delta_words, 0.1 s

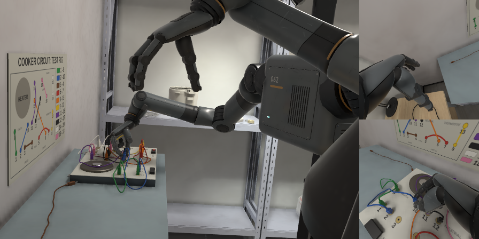R -189 387 1365, 28 86 -43, -93 13 -34, 0, tips 17 36 124, 24 57 125, 6 45 63, -14 43 56. L -20 51 665, 0 100 0, 93 0 36, 96, tips 17 13 122, 29 -106 123, 6 -107 125, -18 -107 121. Base. Camera 468, 1 17 99, 100 -8 0

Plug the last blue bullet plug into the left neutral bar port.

R left 5 up 4 near 1 tipaway 1 open 1t503510497i499490496m500499501r500499500 L right 0 B500500500
